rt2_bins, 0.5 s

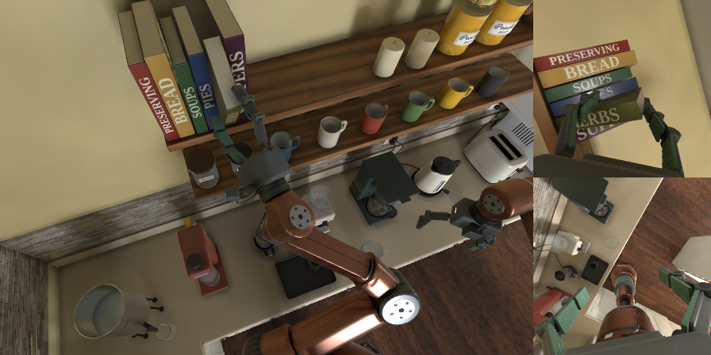R 558 -117 1640, 0 0 -100, 0 -100 0, 138. L 442 495 2029, 54 79 31, 26 -50 82, 95. Camera 101 239 2499, 43 21 -88, 42 -91 -1

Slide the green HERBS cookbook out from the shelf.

0 128 128 128 128 128 128 0 129 128 135 172 129 119 114
